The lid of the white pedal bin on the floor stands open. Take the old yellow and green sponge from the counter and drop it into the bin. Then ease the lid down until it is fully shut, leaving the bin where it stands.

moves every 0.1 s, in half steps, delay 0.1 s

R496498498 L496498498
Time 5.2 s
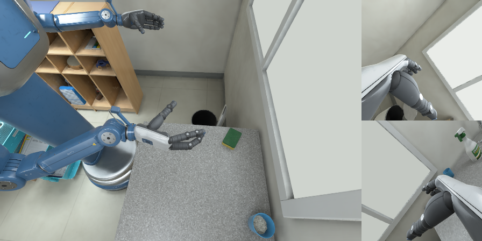C560 R497634327576511564563505423136t521485675i530648677m506649678r482650673l460647646e328653281 L446639492578514439440490421137t521515675i530352677m506351678r482350673l460353646e273621481

hold
Li501500500m501500500r500515502l500503502
Li503500500m502500500r501559491l502531509
Lm503500500r502584458l509576494
Li503499500r503571425l510586454
Lr502532435l506555436
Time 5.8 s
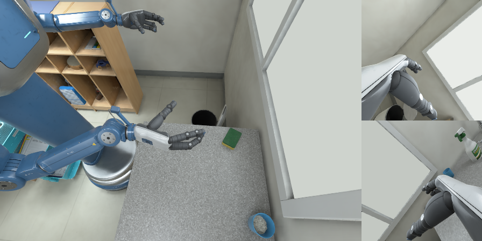C560 R497634327576511564563505423136t521485675i530648677m506649678r482650673l460647646e328653281 L446639492578514439440490421137t521515675i533352677m508351678r484427647l466412650e273621481

Ll501514451
Lr501500492l501499482
Li500501500r501500497l501498491
R501490494499500502500 L508492486501502503500t500496501i500504501m500504500e510512494
R505478487498500504500 L522486471500504504500t500493501i500505500m500507500e525530479
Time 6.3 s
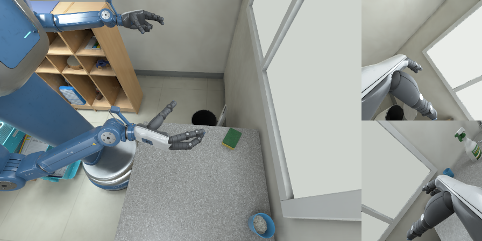C560 R497634327576511564563505423136t521485675i530648677m506649678r482650673l460647646e328653281 L446639491578514439440490421137t521516675i534355678m509351678r486443595l470445587e273621481

R506468480495500504500 L532480458501506507500t500492501i500501499m500505500e540548463
R507462474494500506500 L545474442502508513500t500494500i500497498m500505500e560566448
R506452472494498508500 L557468428502508517500t500497500m500504500e582576449
R506450472493498510500 L567464418501510519500m500504500
R506448472494498508500 L570464412500510521500
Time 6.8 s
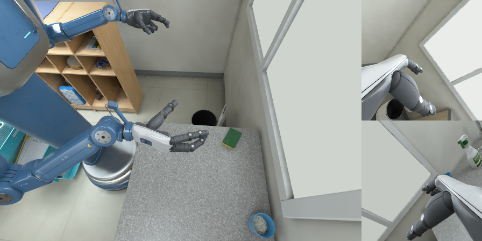C560 R499624321576518563563505423136t521484675i530648677m506649678r482650673l460647646e335650270 L459633476572522434436483425123t522506676i533364681m509360678r486443594l470444585e286635470

R503448472492498507500e542470439 L568462412502510522500t500497500i501491497r500500499
R499448472491498509500e541466436 L568464412503510520500t500493501i501493498m500502500r500499497l500500498
R497448471493498510500e540466442 L567464409504510518500t500501500i501493498m501500500r499500500l500501500
R499450472494498508500e540466447 L565464408504510518500t500503500i500496498m500499500l500500501
R497450471492498507500 L565464408504510518500m500499500
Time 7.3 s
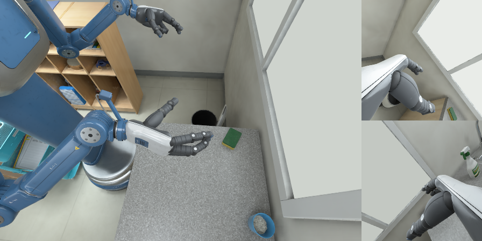C560 R500612314573528562563506423136t521484675i530648677m506649678r482650673l460647646e346643254 L477625451561535429434472430121t522503677i534361680m509362678r486443593l470445584e318649466

R495448470492498507500 L566466406504510518500
R495448470494498508500 L565470403504508518500i501495498
R494450469493498510500e537460452 L564470402505506516500i501494497
R492450468493498510500e535458451 L562472401505506516500t500496501i501491498m500502500r500500499l501500499
R489450469494498508500e533458456 L560476401506504514500t500491501i500493498m500504500r500499497l501500497
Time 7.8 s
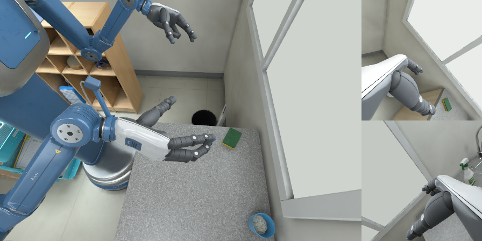C560 R499599306570538560563506423136t521484675i530648677m506649678r482650673l460647646e355634242 L495618425549546426435463433122t521506677i533364681m509361678r485443594l469444585e355652462

R487450473492498507500e531460460 L556480399507502513500t500486501i500498499m500507500r501500496l501499496e617480463
R486450472492498507500e530458461 L554482395508500511500t500488501i500501500m500506500r500500496l501499496e609472474
R486450472494500508500e529458463 L549490395510498507500t500508499i501494498m500496500r500500502l500501502e600466490
R486452472494500508500 L545498395512494504500i501493497r500500504e587468481
R483454473494498508500 L537512393513490500500i501493497e572472480
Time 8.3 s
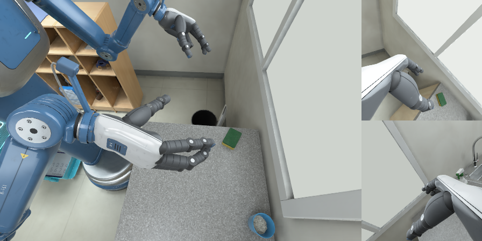C560 R496587297567547558563506422136t521484675i530648677m506649678r482650673l460647646e362623231 L511615397545557431440462430113t522498678i533364681m509365678r486443592l470444582e385646454

R481452472494498508500 L529528391516488495500e559474484
R481452472494498508500 L521550398518486487500e534486482
R478454473494498508500 L512568406519486481500i500494497e518494483
R477454474492498507500 L507586420518488478500t500497500i500491497m500502500r500500499e507498488
R477454476492498507500 L510594430519492476500t500492501i500493498m500504500r500499497l501499497e507496495
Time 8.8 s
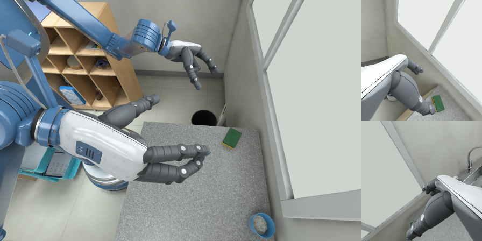C560 R491576289563554555563506422136t521484675i530648677m506649678r482650673l460647646e366612222 L518628370558563448447481417121t522505677i533364681m509361678r486443594l470445584e398641449

R477456476494498508500 L517600439517498477500t500487502i500496499m500507500r500500496l501499496e511494497
R477456476494498508500 L525602445513502480500t500504500i501498498m500498500r500500501l500500501e508498486
R477462476494498506500 L534600450511508483500i501495497e507500474
R479466480495500504500 L543594450509514487500i501495497e513496468
R486478488498500504500 L548584453507516490500e521490468
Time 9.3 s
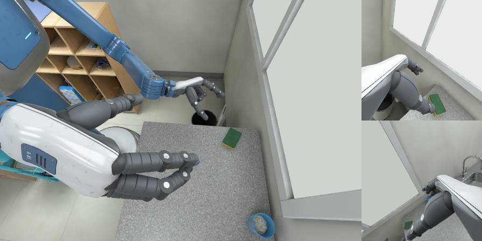C560 R485566281559561553563506422136t521484675i530648677m506649678r482650673l460647646e368601214 L527655354570557457445505417122t522504677i534361680m509362678r486443593l469445584e401640445

L549574456505516496500i500501499e529484468
L545556467504516500500i500503500
L535540478502514501500
L516520491
hold
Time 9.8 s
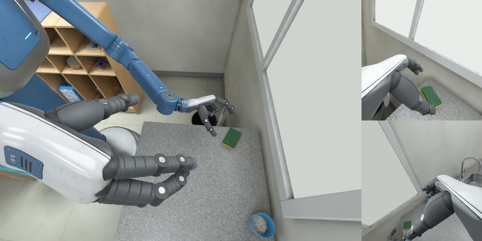C560 R484564280558562552563507423136t521484675i530648677m506649678r482650673l460647646e368599213 L539671344566557451435511425123t522506677i534362678m509361678r486443594l469445585e407636438

R494496503
hold
hold
hold
hold
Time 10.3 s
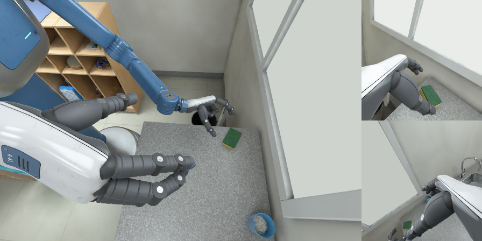C560 R484564280558562552563507423136t521484675i530648677m506649678r482650673l460647646e368599213 L539671344566557451435510425123t522506677i534362678m509361678r486443594l469445585e407636437

R497496505 L497498505
hold
hold
hold
hold
L509504491502500501500t500498500i500502500m500502500
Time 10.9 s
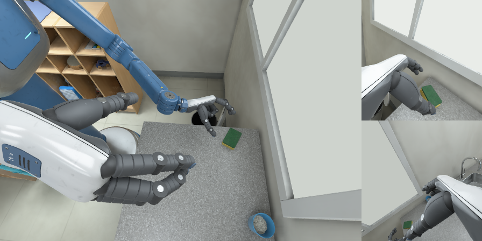C560 R484564281558562553563506423136t521484675i530648677m506649678r482650673l460647646e369599213 L539671344566557451435510425123t522506677i534362678m509361678r486443594l469445585e407636438

L523510483
L535520473502500501500t500494501i500504501m500504500r500499497l501499497
L539528469504500502500t500499499i500501500m500501500r499500500l501500500
L540538467503500504500t500499500i500502500m500501500e538468434
L537546472t499502499i500499500m500499500r500500502
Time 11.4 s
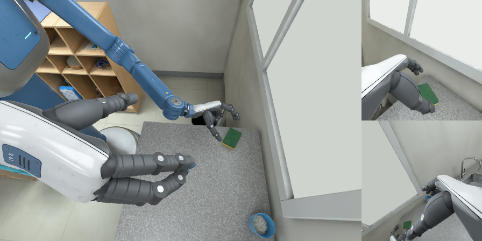C560 R484564280558562552563506422136t521484675i530648677m506649678r482650673l460647646e369599213 L546676338565559451434511425115t522501677i534365678m509364678r486443592l470444583e411633428

L526548480501500503500
L513546489t500499500i500502500m500502500e524472451
L504536497t500495500i500507500m500506500e522474467
L501524503t500492500i500510500m500509500e519480476
L496512503t500490500i500510500m500510500
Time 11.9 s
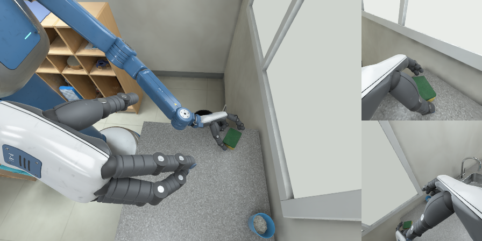C560 R484564280558562552563507423136t521484675i530648677m506649678r482650673l460647646e369599213 L553689333564560451434510426113t521501677i534368678m509366678r486443594l470445585e417627416

Lt500489500i500510500m500511500
L499498502502500501500t500489500i500510500m500511500
L499498502t500489500i500511500m500511500
Lt500489500i500505500m500505500
Lt500490500i500505500m500505500
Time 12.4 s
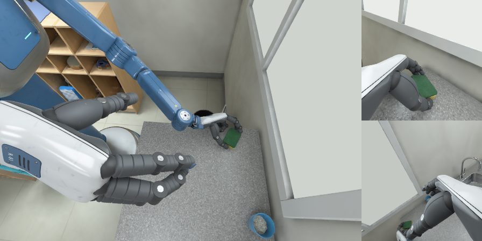C560 R484564280558562553563507423136t521484675i530648677m506649678r482650673l460647646e369599213 L553691333564560452434510426085t522488677i534383678m509382678r486443594l470445585e418626416

Lt500502500i500505500m500505500
hold
Lm500506500
Lt500493500i499501499m500501499r500500499
Lt500488500i499502500m500502499r500500496l500499497
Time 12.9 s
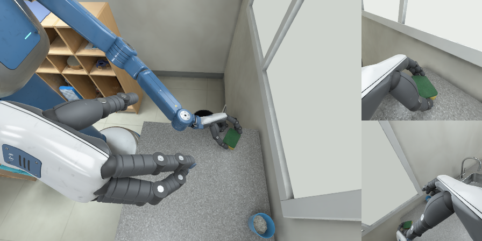C560 R484564280558562553563507423136t521484675i530648677m506649678r482650673l460647646e369599213 L553691333564561452434510426082t522490677i534387678m509386678r486443594l470445585e418626416

Lt500485500i499504500m500503499l501500496
Lr500500496l501499496
Lt500489499i500505499m500506499r500500496l501499496
L496494503t500490499i500505499m500506499r500500496
Lt500490499i500506499m500506499r500499496l500499497
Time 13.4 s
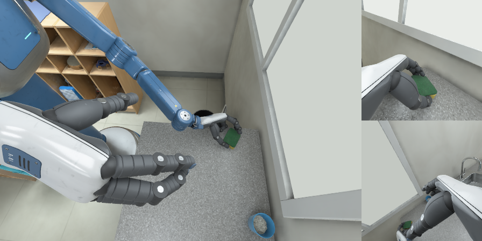C560 R484564280558562553563507423136t521484675i530648677m506649678r482650673l460647646e369599213 L553691333564561452434510426072t522480677i534389678m509387678r486443588l470443579e418626416

L498494504t500491499m500506499r500499496l500499497
L498496504t500491499i499505500m500506499r499499496l500499497
Li499505500m500506499r499499496l500499497
Lr499499497l500499497
Lt500494500i500503500r500498498
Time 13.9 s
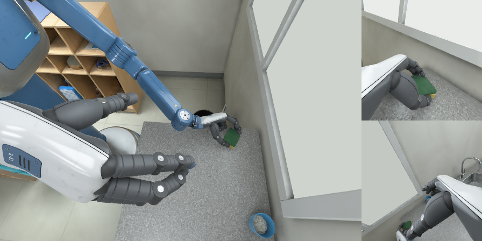C560 R484564280558562553563507423136t521484675i530648677m506649678r482650673l460647646e369599213 L553691333564561452434510426066t522478676i533392678m509389678r486442582l469441574e418626416

L498486504t500497500i500502500m500504500r500498500l501500500
L497468505t500498500m500503500r500499502l501501503
L497444519498502499500i500501500r500501504l501502504
L496424537498504499500t500497500r500502505l501502505e508502561
L495420561497508501500t500497500r500501505l500501504e508500591
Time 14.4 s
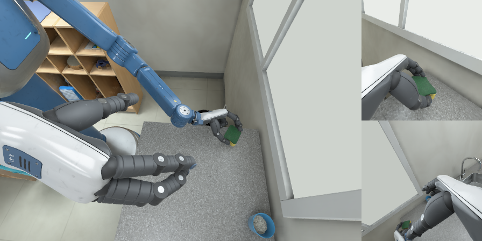C560 R484564280558562553563507423136t521484675i530648677m506649678r482650673l460647646e369599213 L553683335563560452434510426069t522481676i534392678m509389678r486441584l470443576e418627421

R497496505 L491430588497512501500r500501504l500501503e502500615
L491450611496514500500t500494500i500502500e493498632
L490466620496516498500t500492499i500503499m500504499r500500499l501500500e486492636
L489480623496518498500t500491499m500505499r500499497l501499498e481484633
L486490624496518498500r500499496l501499497e477478628
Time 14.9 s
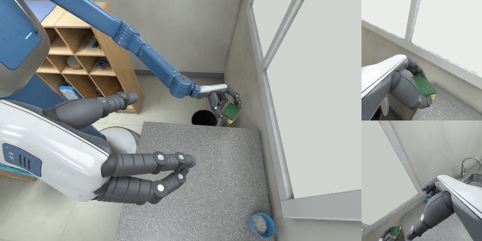C560 R484564281558562553563507423136t521484675i530648677m506649678r482650673l460647646e369599213 L550668361558560444426509433069t521481676i534392678m509389678r486442588l470444580e416627453

L483502625496518500500t500493500r500499496l500499497e472474621
L483510625496518498500t500494500e470470611
L484514623496516498500t500495500m500504499r499500500e469468601
L482524622496516498500t500496500i500501501m500503500l501500501e467468591
L482530622496516498500t500497500r500500503l501501502e466472580
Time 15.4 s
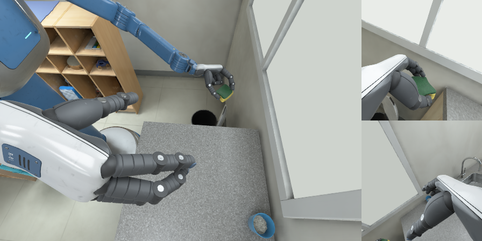C560 R484564281558562553563507423136t521484675i530648677m506649678r482650673l460647646e368599213 L546671392549558435417508444068t521480677i534392678m509389678r486441584l469443576e408621485

L481536619498514499500i500501500r500501503l501501503e465476565
R497498501 L482546615499514497500t500497500r500501504l500501503e466486547
L482554610497512496500m499503499l500501503e466498529
L481568603499512497500r500500503e468516510
L482578593499510497500t500492500i499503500m500505499r500500501l501500500
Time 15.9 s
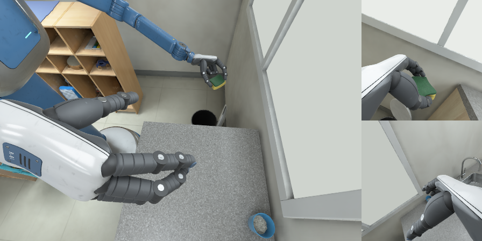C560 R484564281558562553563506423136t521484675i530648677m506649678r482650673l460647646e368599213 L541683423541555428411509455071t521482677i534391678m509388679r486442589l469444581e397616502

L484588580499508497500t500490499i499504500m500506499r500499497l501499497
L487598566499506497500t501489499
L491604547501504498500t500491499r500499496l501499497
L491604529500502500500t500494500i500502500r500499496l500499497
L494588515t500496500m500504499
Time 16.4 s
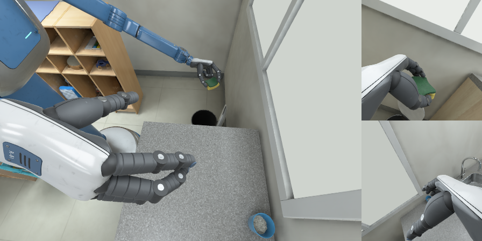C560 R484564281558562552563506423136t521484675i530648677m506649678r482650673l460647646e368599213 L538709441536554424407510464066t521479677i533393678m509389678r486441586l470443578e393626493

L495566504i500501500r499500500l501500500e528528422
L498540499t500496499r500501502l501501502e521516443
Lt500497500r500501504l501501504
L499498502i500501500m500503500r500501504
Ll500500503
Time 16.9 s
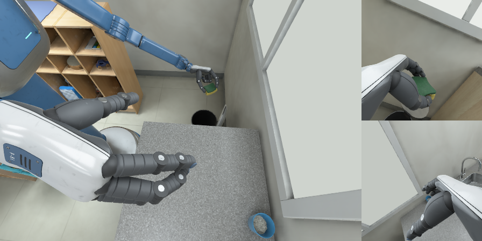C560 R484564281558562552563507423136t521484675i530648677m506649678r482650673l460647646e368599213 L537721442536554424408510463069t521481677i534393678m509389678r486442587l470444579e397632478

Lr500500503l500500502
Lt500495500l500500502
Li500501500r500500502
L499496497l501501501
Lm500504499
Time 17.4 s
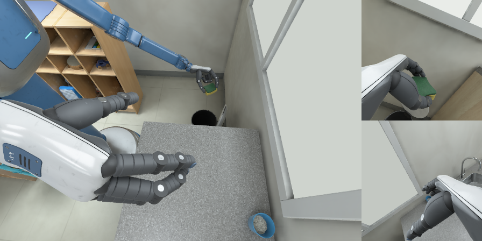C560 R484564281558562552563506423136t521484675i530648677m506649678r482650673l460647646e368599213 L537722442536554424408510463071t521482677i534392679m509388679r486442591l470444582e397632478

Lt501494500
Lt501493499i500502499r500500499l500499499
Lr500500498
L498498499l500499498
R497504501 L498504499e513504489
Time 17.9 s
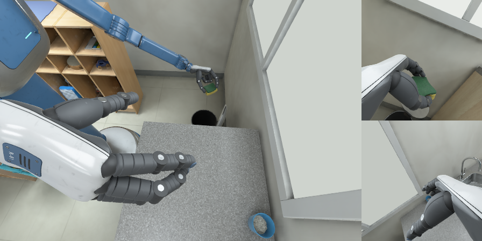C560 R484564281558562552563506423136t521484675i530648677m506649678r482650673l460647646e368599213 L538722442536554424408510463070t521481677i534392678m509389679r486442590l470444581e397632478

R497514501e507516504 L498512499r500500499e512514490
R497524501e507528504 L497522501e509524491
R497532501e505538503 L497532501e510534490
R497542501e503544504 L497542501e515538485
R497548501e498548504 L498548499t500495500e518540480
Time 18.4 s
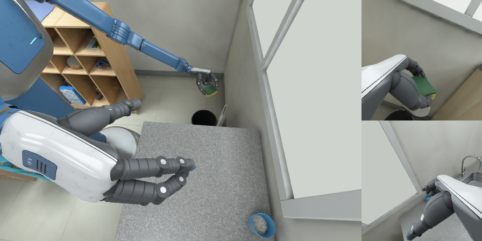C560 R484570281558562552563507423136t521484675i530648677m506649678r482650673l460647646e368604213 L537728442536554424408510463069t522481676i534392678m509389679r486442589l470443580e397637478

R497546501e501546503 L498544499e517540482
R496540500e504544502 L497540501e513538489
R496538500e505542503 L496536503e511538492
R497536501e507540504 L497534501t500494500e508538493
R497536501e507540504 L496536500e509538491
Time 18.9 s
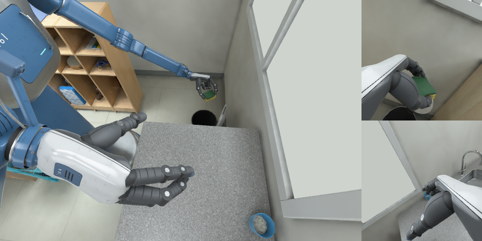C560 R484583281558562552563506423136t521484675i530648677m506649678r482650673l460647646e367616213 L538741442536554424408510463070t521482677i534392678m509389679r486442589l470443580e398648476

R497536501e505540503 L497536501m500504499e512536490
R497536501e505538503 L497536501e511536492
R497534501e508538502 L498532499e510538494
R497536501e505540503 L497536501e509538491
R497536501e505540503 L497534501e511538492
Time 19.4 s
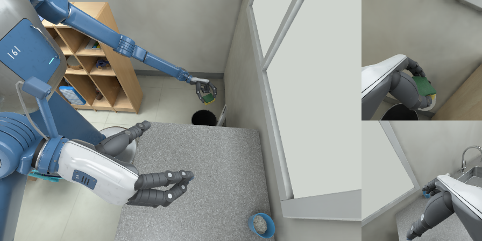C560 R484593281558562552563506423136t521484675i530648677m506649678r482650673l460647646e367626213 L538751441536554424408510463070t521481677i534392678m509389679r486442589l470443580e398659476

R497536501e505540503 L498536499e511536492
R497536501e505540503 L498536499e511538492
R497536501e505542503 L497536501e508538493
R497534501e507540504 L497532501e507538495
R496534500e505538503 L497532501e508538493
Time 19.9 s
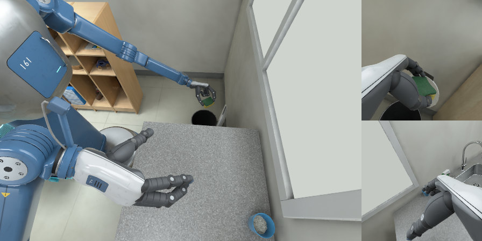C560 R484604281558562553563506423136t521484675i530648677m506649678r482650673l460647646e367637213 L538762441536554424408510463070t521481677i534392678m509389679r486442589l470443580e398670476

R496536500e505538503 L497534501e511536492
R497536501e505540503 L497536501e511536492
R497532501e510538503 L499532502e506538497
R498524499e515534501 L498524499e501538507
R498514499e512522502 L498512499e503524504
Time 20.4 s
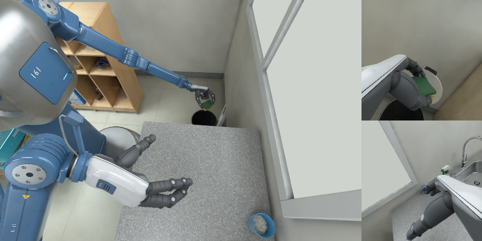C560 R484614281558562552563507423136t521484675i530648677m506649678r482650673l460647646e368647213 L538771441536554424408510463070t521481677i534392678m509389679r486442589l470443580e398680476

Le507508495
hold
L497498501
hold
hold
L498500499
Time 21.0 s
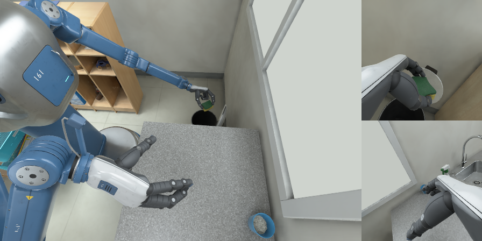C560 R484615281558562552563506423136t521484675i530648677m506649678r482650673l460647646e368650213 L537773442536554424408510463070t521481677i534392678m509389679r486442589l470443580e397683478

R497506501e505508503 L498504499e509506491
R497516501e505518503 L497514501e508516493
R497528501e505530503 L497526501e508528493
R497536501e504538502 L498536499e510536490
R497544501e501544503 L498544499e515540485
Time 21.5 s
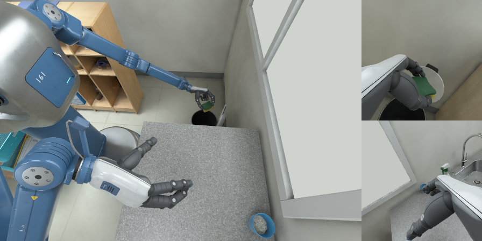C560 R484619281558562552563506423136t521484675i530648677m506649678r482650673l460647646e368653213 L537776442536554424408510463070t521481677i534392678m509389679r486442589l470443580e397687478

R497548501e498548504 L498548499e518540480
R497544501e501546503 L497544501e515538485
R497538501e504542502 L497538501e510538490
R497534501e505540503 L499534502e507538495
R497536501e505540503 L498536499e508538493
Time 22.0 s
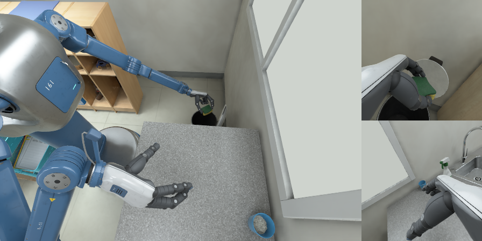C560 R484631281558562553563507423136t521484675i530648677m506649678r482650673l460647646e367665213 L538789442536554424408510463070t521481677i534392678m509389679r486442589l470443580e399698476

R497536501e505540503 L497536501e507538495
R498538499e504540502 L497538501e509538491
R497538501e505540503 L497536501e508538493
R497536501e505540503 L498534499e507538495
R497536501e505540503 L497536501e508538493
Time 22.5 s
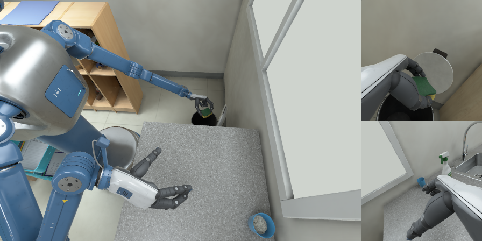C560 R484642281558562552563507423136t521484675i530648677m506649678r482650673l460647646e367676213 L537800441536554424408510463070t521481677i534392678m509389679r486442589l470443580e399708476

R497536501e505540503 L497534501e508538493
R497536501e504540502 L500534500e509538491
R497536501e504540502 L500536500e509538491
R498536499e505540503 L498536499e507538495
R498538499e505540503 L497536501e507538495
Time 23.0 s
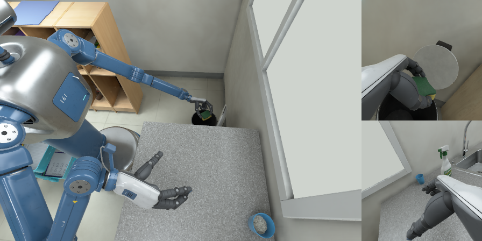C560 R484652281558562552563506423136t521484675i530648677m506649678r482650673l460647646e367686213 L538810441536554424408510463070t521481677i534392678m509389679r486442589l470443580e399719475

R497536501e505540503 L497536501e507538495
R497536501e505540503 L497536501e508538493
R497534501e505540503 L498534499e506538494
R497530501e508536502 L498530499e503538499
R497522501e513530500 L500520500e498534508
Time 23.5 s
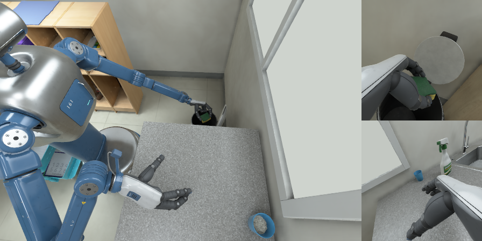C560 R484663281558562552563507423136t521484675i530648677m506649678r482650673l460647646e367697213 L537821441536554424408510463070t521481677i534392678m509389679r486442589l470443580e398730476

R497512501e511518501 L499510502e503520504
R497502501e505506503
Re503502504
hold
hold
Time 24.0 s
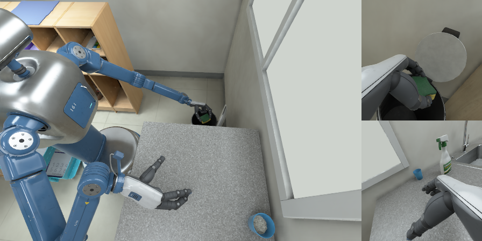C560 R484666281558562552563506423136t521484675i530648677m506649678r482650673l460647646e369701213 L537824441536554424408510463070t521481677i534392678m509389679r486442589l470443580e397734478

hold
Lt500496500i499500500m500502499
Lt500503500i500491501m500494500r500500502l501501502
Lt500511500i500483501m500485500r500500503l501501503
Lt500513500i500482500m500485500l500501503
Lt500511500i500486499m500488499r500500503l500500503
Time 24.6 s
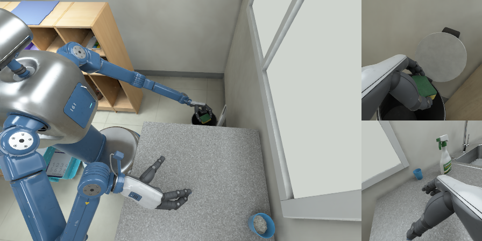C560 R484666281558562552563506423136t521484675i530648677m506649678r482650673l460647646e369701213 L537824441536554424408510463084t521487677i534382679m509381679r486443591l470444582e397734478

Lt500506500i500494499m500495499
Lt500501500i500499500
Lm500501500
hold
Li500501500
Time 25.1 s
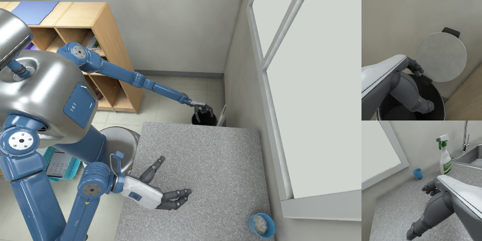C560 R484666281558562552563506423136t521484675i530648677m506649678r482650673l460647646e369701213 L537824441536554424408510463105t521496677i534370678m509370678r486443594l470444585e397734478

hold
hold
hold
hold
hold
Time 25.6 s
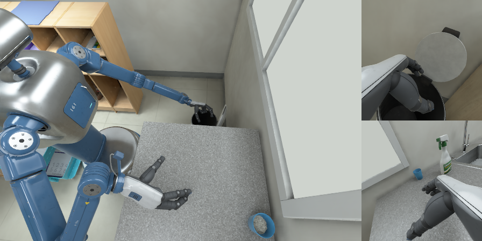C560 R484666281558562552563506423136t521484675i530648677m506649678r482650673l460647646e369701213 L537824441536554424408510463104t521496677i534371678m509371678r486443594l470444585e397734478

L499470502508506498500t500498500i500502500m500504500
L500442500517510498500t500495500i500506500m500507500
L502410501527514496500t500491500i500509500m500510500
L500396496533518493500t500490500i500510500m500510500
L503398495534516491500t500490500i500510500m500511500
